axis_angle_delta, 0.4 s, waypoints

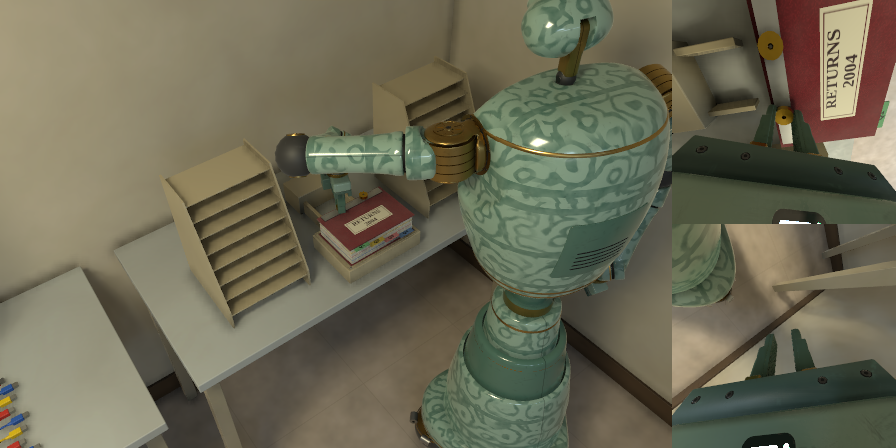R 134 -280 591, 52 1 -85, 85 1 52, 22. L 401 359 916, -1 0 -100, -99 12 1, 23. Base. Camera -808 738 2041, 70 -21 -69, -34 -94 -6

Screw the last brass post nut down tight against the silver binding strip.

right position: 0.0 0.0 0.0
left position: 0.0 0.0 0.1; rotation: -0.01 0.00 -1.00 52.0; gripper: 1.9
